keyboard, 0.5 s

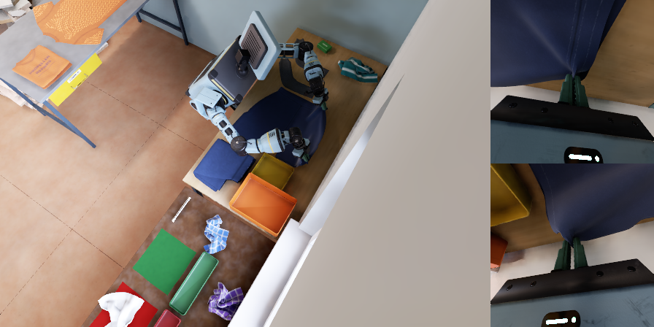R 310 1609 710, 41 87 -27, 55 0 83, 8. L 461 1652 1086, 40 88 -25, 54 -1 84, 3. Base. Camera 1725, -3 92 39, 100 3 0

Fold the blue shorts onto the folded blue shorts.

R> a59 r75 w39 k3 l5 x4 L> a16 r33 w8 k3 l5 z3
